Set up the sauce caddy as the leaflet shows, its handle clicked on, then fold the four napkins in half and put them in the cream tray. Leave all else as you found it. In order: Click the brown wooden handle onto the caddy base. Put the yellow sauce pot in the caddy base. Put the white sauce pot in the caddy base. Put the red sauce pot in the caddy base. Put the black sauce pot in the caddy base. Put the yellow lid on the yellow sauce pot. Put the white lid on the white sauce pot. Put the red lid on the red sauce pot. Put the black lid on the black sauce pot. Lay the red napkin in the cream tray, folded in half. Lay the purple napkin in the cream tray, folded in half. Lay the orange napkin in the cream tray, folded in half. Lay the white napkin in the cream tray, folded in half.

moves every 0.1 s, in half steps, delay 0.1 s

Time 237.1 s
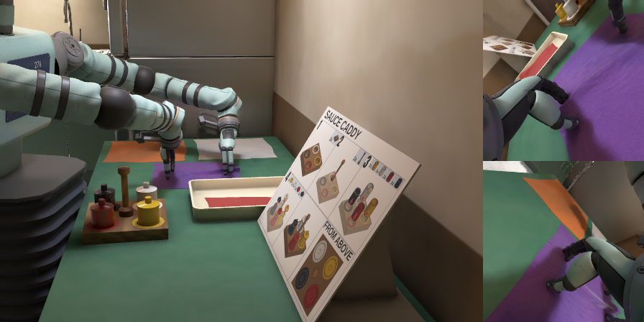C517 R449615604500600500494500600057t513509604i518586605m503571605e434551513 L490615612500600499486501599035t512488605i518439606m504441605e422559660

Li500505500m500505500
Rt500504500 Lt500494500i500507500m500505500
Rm500495500 Lt500494500m500505500
Lt500494500i500502499m500505500
Rt500499500m500495500 Lt500494500m500505500
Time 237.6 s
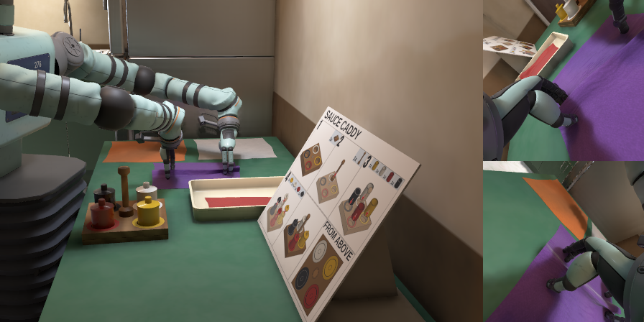C517 R449615604500600500494500600055t513509605i518586605m503569605e434551513 L490615611500600499486501599024t512481605i518442606m504448605e423559660

Lt500494500m500505500
Rm500495500 Lt500494500m500505500
Lt500494500m500505500
Rm501495500 Lt500493500m500505500
Rt500503500i500499500m501499500 Lt500497499i500499500m500505499
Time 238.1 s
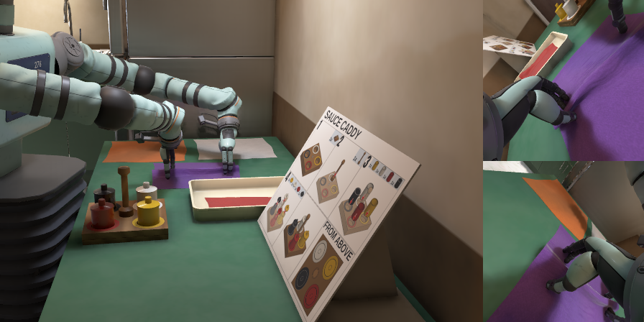C517 R449615604500600501494499600056t512508604i518586605m503567605e434551513 L490615612500600500486500599017t512478606i518442605m504455606e422559660

Rt501510499i500495501m501496499 Lm500506499
Rt501518498i500490502m500494499 Lm500505500
Rt501520498i500491502m500493499 Lm500505500
Rt501517497i500491501m500493499 Lt500493499i500501500m500500499
Rt501512497i500491499m500493499 Lt501485497i500506499m500502498
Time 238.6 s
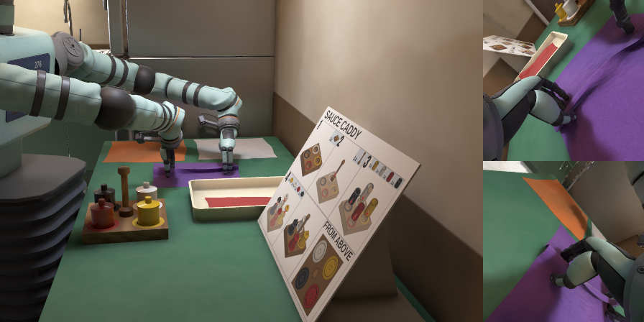C517 R449615604500600501494499600029t514527602i517577607m503560604e434551513 L490615612500600500486500599015t512479605i518442605m504460605e423559660

Rt501508498i500490499m500494499 Lt502478494i500511498m500504497
Rt500506499i500489499m500494500 Lt502477493i500511497m500505497
Rt500504499i500489499m500495499 Lt502480493i500508498m500506497
Rt500504499i500488499m500495500 Lm500507497
Rt500504499i500489499m500495499 Li500504499
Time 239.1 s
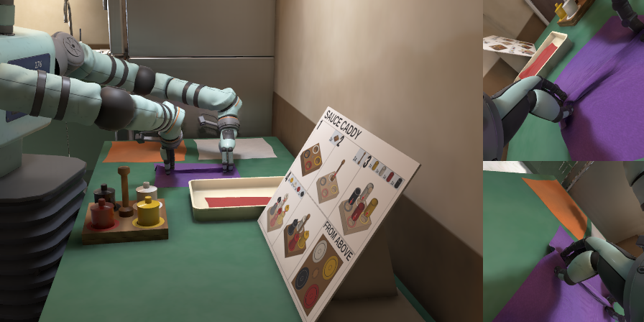C517 R449615604500600501494499600013t514535600i517570606m503552603e434552513 L490616612500600499486501599000t515467603i518452603m503460604e422559660

Rt499492504i501506499m500499502 Lt500487495m501506497
Rt499492505m500499502 Li499504499m502507498
R498500496t499493504m500498502 Lt500486495i499505499
Rt499500501m500496500 Lm501507497
Rt499502500i500502500m500495500 Li500505498m499507496
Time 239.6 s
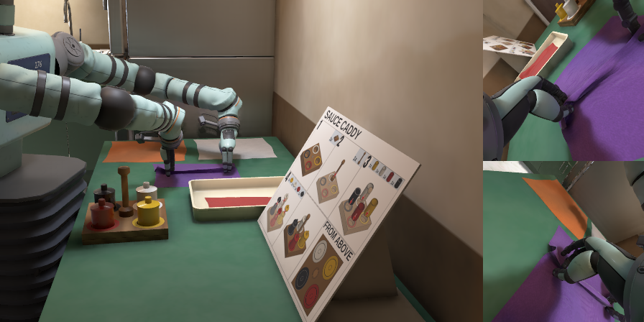C517 R449615604500600501494499600020t513530604i518577605m503549605e434551513 L490615612500600499486501599000t516467603i517453603m506461605e422559660

R497498499500500500500t500503500m500495500 L497496499t499485494
Rm500495500
Rt500503500m500494499 L499498498
R498498496t500503500m500498499
Rm500500499
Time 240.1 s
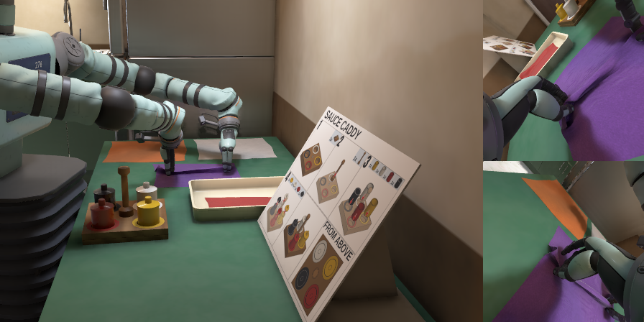C517 R449615604500600501494499600015t513533604i518577605m503544605e434551513 L490615612500600499486501599000t516466603i518453603m506461605e423559660

Rt500503500m500501500
Rt500504500
hold
R497494499t499505500 L497494499
R497490499t499506499 L497490499
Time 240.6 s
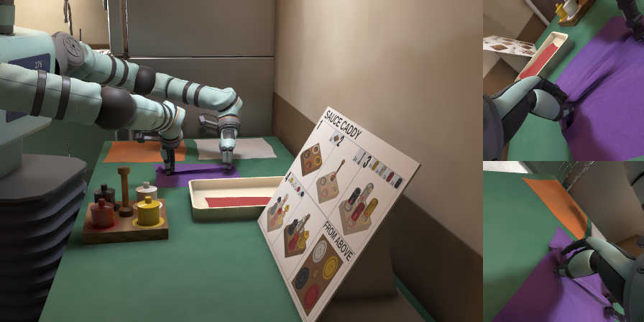C517 R449615604500600501494499600013t513536605i518577605m503546606e434551513 L490615612500600499486501599000t516466603i518453603m506461605e422559660

R496484497t500506498i500494501m500497499 L497482499m498508496
R496476497t501514494i499488500m501492497 L496476497
R496474497t502520491i499484499m501490496 L498474496
R496474497 L499474498
R497478499i500493499m500490495 L497478499
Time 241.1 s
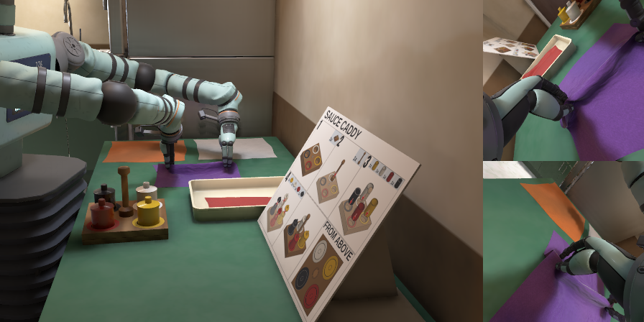C517 R449610604500600501494499600000t516549601i517562605m504544606e435548512 L490610612500600499486501599000t516465603i517452603m505461606e422556661

R497484499t499510496i500496500m500491496 L497482499i500506498
R496490497 L499488498
R497496499
Ri500494499m501497500
hold
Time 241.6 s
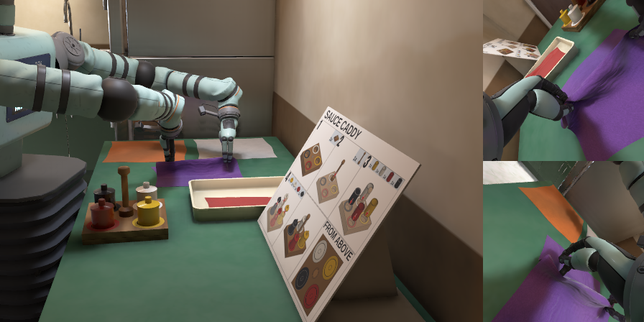C517 R449608604500600501494499600000t515555599i517562605m504534602e435547512 L491608612500600499486501599000t517465603i518452603m505462605e422555661

hold
Rm500498500
hold
R498496496
Rm499498499
hold
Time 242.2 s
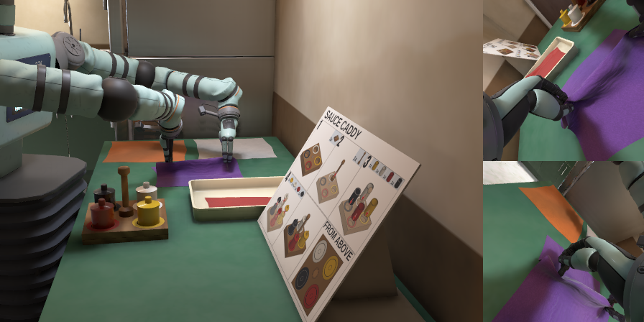C517 R449608604500600501494499600000t517555599i517561605m505534603e436546512 L490608612500600499486501599000t517465603i518452603m505462605e422555661

R496498497 L496496497
hold
Ri500494499
hold
R498492496t499497501i500497499m500505501
R500486496502500499500t498476506i500504500m498520504
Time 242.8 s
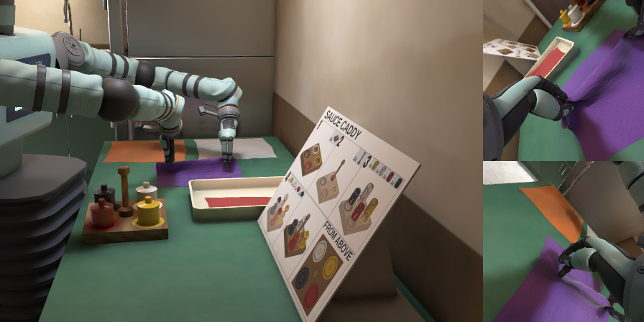C517 R449608604500600501494499600000t515555599i517561605m504533602e436546511 L490608612500600499486501599000t517465603i518452603m505462605e422555661

R499484494t498456507i500510501m498537505
R499484494t498455505i500512501m498533503
R498488496t499468501m501520500
Rm502511498
R499496498
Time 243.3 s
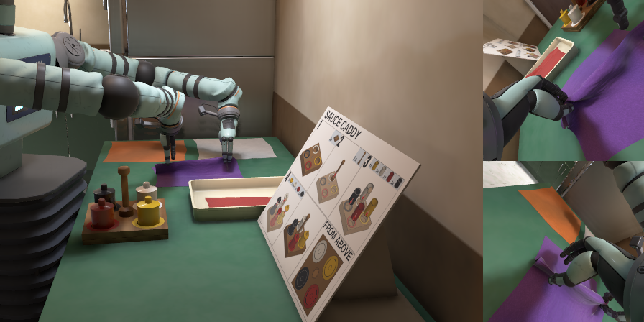C517 R450605603500600501494499600050t513508605i517573606m503569606e436545510 L490608612500600499486501599000t517465603i518452603m505462605e422555661

R499496498t500497499
Rm500502500
hold
hold
hold
R497504499
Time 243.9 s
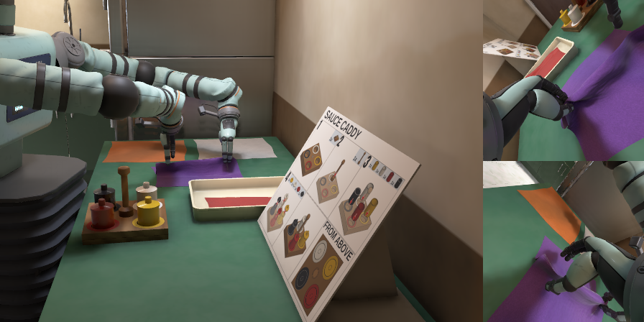C517 R450605603500600501494499600055t513505604i517573606m504573605e436545510 L490608612500600499486501599000t517465603i518452603m505462605e422555661

R497514499
R496522497
R496528497
R499524498
R499520498
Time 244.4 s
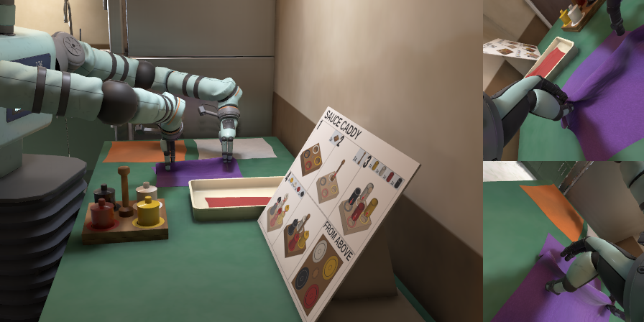C517 R450612603500600501494499600055t513505604i517573606m504573605e435550511 L490608612500600499486501599000t517465603i518452603m505462605e422555661

R497516499
R497510499
R496504497
hold
hold
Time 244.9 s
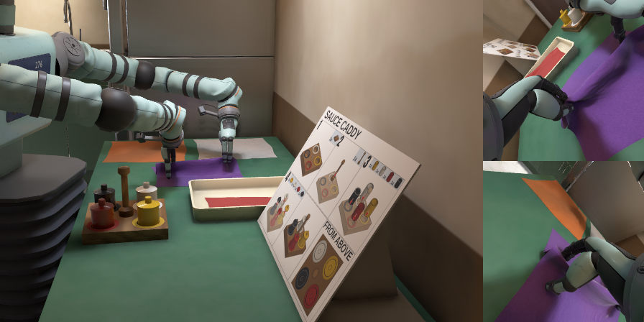C517 R450615603500600501494499600055t513505604i517573606m504573605e434552512 L490608612500600499486501599000t517465603i518452603m505462605e422555661

hold
Rt500505500i500497500m500495500
hold
Rt500505500i500497500m500495500
Rt500505500i500496500m500495500
Rt500504500i500496500m500495500
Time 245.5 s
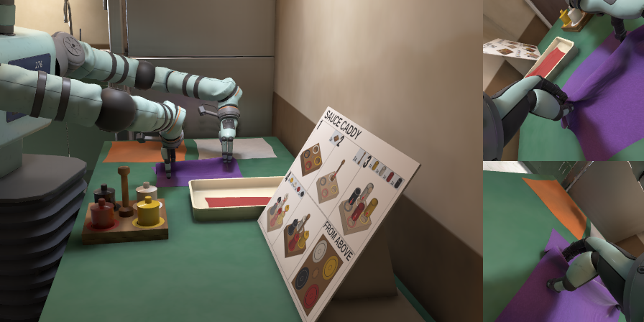C517 R450615603500600501494499600046t513511604i517569606m504568606e434552512 L490608612500600499486501599000t517465603i518452603m505462605e422555661

Rt500504500i500496500m500495500
Rt500504500i500495500m500495500
Rt500504500i500495500m500495500
Rt500504500i500494500m500495500
Rt500504500i500494500m500494500
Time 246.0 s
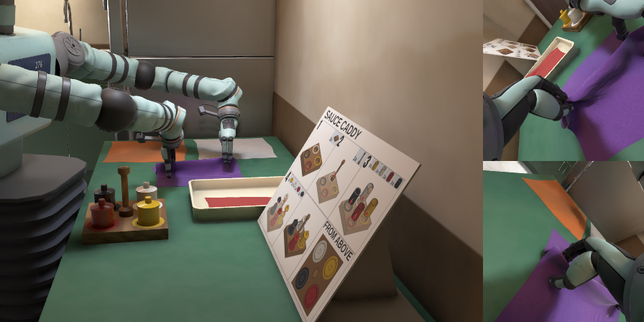C517 R450615603500600501494499600032t513516604i517562606m504560606e434552512 L490608612500600499486501599000t517465603i518452603m505462605e422555661

Rt500504500i500494500m500494500
Rt500504500i500493500m500494500
Rt500504500i500493500m500494500
Rt500504500i500493500m500494500
Rt500505500i500493500m500494500
